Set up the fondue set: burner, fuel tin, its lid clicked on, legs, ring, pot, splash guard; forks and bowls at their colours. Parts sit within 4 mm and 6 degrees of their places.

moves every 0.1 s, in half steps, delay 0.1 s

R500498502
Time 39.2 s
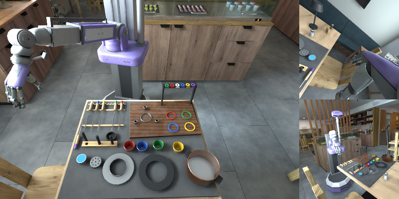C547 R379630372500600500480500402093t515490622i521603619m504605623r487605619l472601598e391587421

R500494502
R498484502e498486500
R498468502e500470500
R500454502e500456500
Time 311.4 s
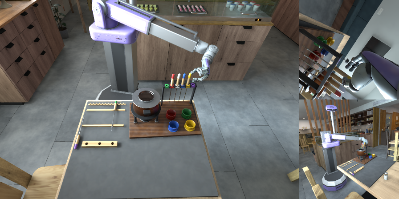C547 R568648434409520463539508409026t515527622i524568623m506568623r491532578l482532570e578627488

R498418500
R496432501
R498448500
R498464500
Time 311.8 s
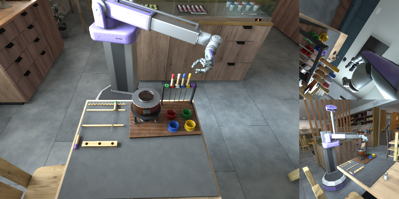C547 R568634434409520463539509409026t515527622i524568623m506568623r491532578l482532570e578615488

R498480500
hold
hold
hold
hold
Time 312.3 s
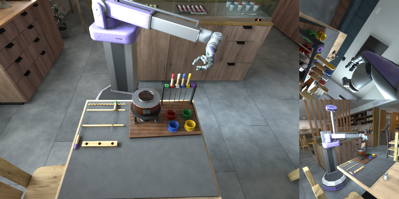C547 R568632434409520463539508408026t515527622i524568623m506568623r491532578l482532570e578613489

B500499500
B503493500
B509481500
B515467500
R491496497 B519456500
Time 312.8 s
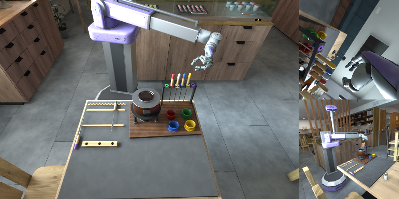C547 R562632433409520463539508408026t515527622i524568623m506568623r491532578l482532570e570613487

B523449500
B524447501
B523448501
B520454500
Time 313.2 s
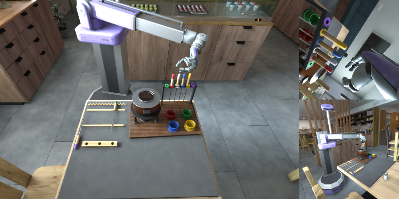C547 R538632428409520463540508409026t515527622i524568623m506568623r491532578l482532570e546613481

B517463500
B512474500
B505488500
hold
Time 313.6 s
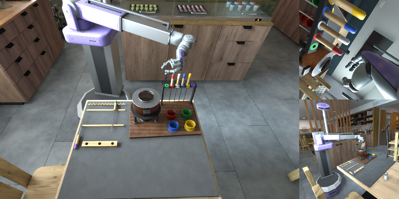C547 R523632424409520463540508409026t515527622i524568623m506568623r491532578l482532570e534613478

hold
hold
hold
hold
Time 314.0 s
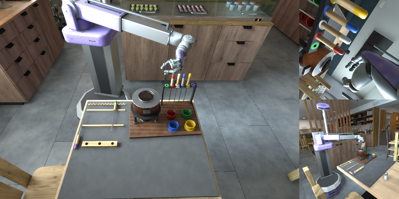C547 R524632424409520463540508409026t515527622i524568623m506568623r491532578l482532570e534613479

hold
hold
R492490501504498497500t500501500i500499500m500499500
R482484501505494495500t500506499m500498500l501500500
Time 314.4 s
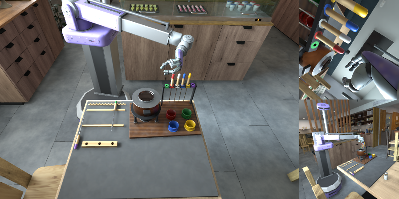C547 R523631424410521462540509409025t515527622i524568623m506568623r491532578l482532570e533612479

R464486501509490493500t500501500i500500501m500499500l501500501
R448496504514486488500t500504499i500499500m500498500l501500500
R430510504520482485500t500498501m500500501l500500501
R417520502522478483500
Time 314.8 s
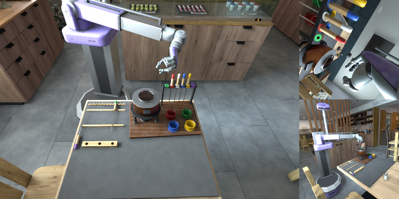C547 R513631425416531457550515414020t515531621i524566623m506566623r491532578l482532570e518606480

R411526499523476480500m500501500
R411530501523474480500t500499500
R411534501525476480500
R413538499525476480500
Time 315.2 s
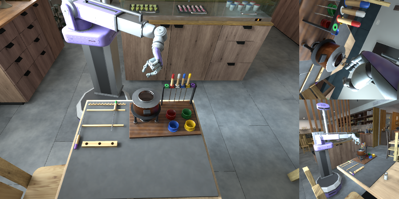C547 R496639424429550450566520428023t515528622i524566623m506567623r491532578l482532570e490603481

R417540498526476482500
R419542498524476482500
R419546498525476480500
R421548498525476480500
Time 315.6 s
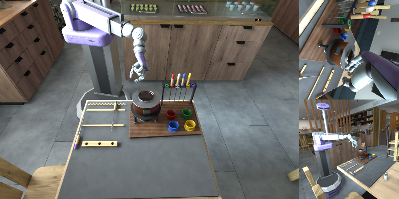C547 R480648424446567449580522444023t515528622i524566623m506567623r491532578l482532570e464604479

R426554493525476480500
R435556487525476480500
R441560485525476480500
R443562486525476480500
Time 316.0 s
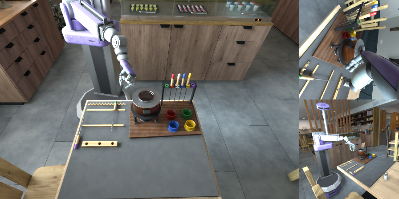C547 R467661422465582455591519463023t515528622i524566623m506567623r491532578l482532570e443609471

R445566494523476480500
R444570504523476480500
R446576516525476480500
R451578523526476482500
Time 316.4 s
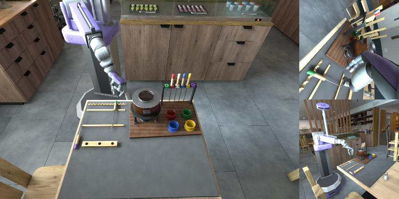C547 R456676422483592465598511482023t515528622i524566623m506567623r491532578l482532570e426620463

R463572522522478485500
R476562514518480485500
R487548508514486488500
R493534505511490492500
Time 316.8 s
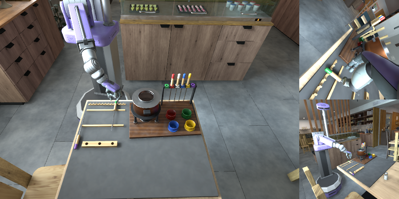C547 R451690426498597477600502497023t515528622i524566623m506567623r491532578l482532570e416632457

R495518505508494497500
R496510503
R498504502502498500500
hold
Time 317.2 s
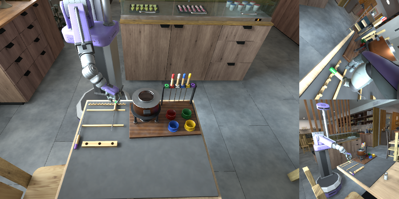C547 R451693426500598480600500500023t515528622i524566623m506567623r491532578l482532570e416634455

hold
hold
R498498500
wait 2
R498514498
R497528496
R497532496500502498500
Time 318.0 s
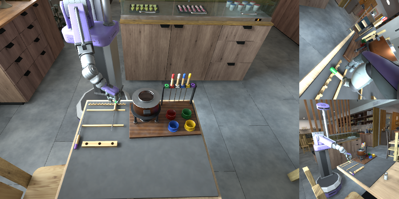C547 R451695426500598480600500500023t515528622i524566623m506567623r491532578l482532570e416637454

R498528498
R498524500
R498522500
R498520500
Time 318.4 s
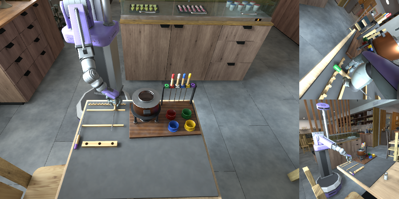C547 R451701425500598480600499499023t515528622i524566623m506567623r491532578l482532570e415642454

R500516500
hold
hold
hold
